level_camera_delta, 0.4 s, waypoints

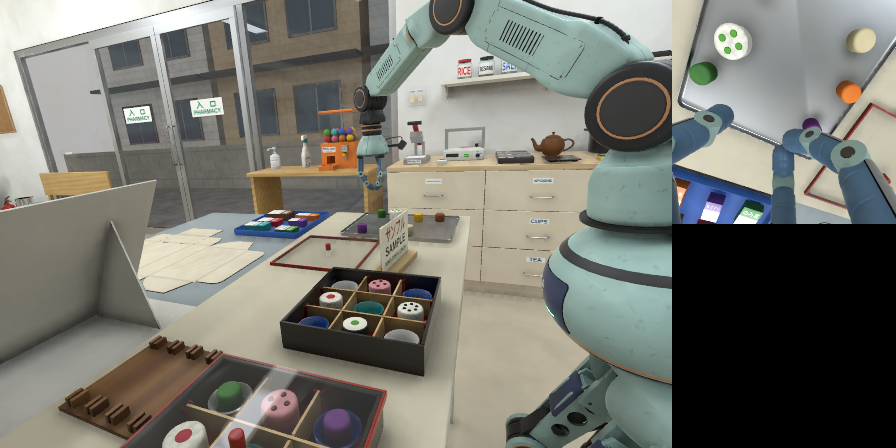R 104 184 1042, 1 100 -2, -45 -1 -89, 29, tips 0 -52 146, 7 3 146, -7 3 146. Base. Camera 320, -2 27 96, 100 7 0

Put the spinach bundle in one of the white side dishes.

R519524583501517500499t500501500i500500500m501500500 B500500500
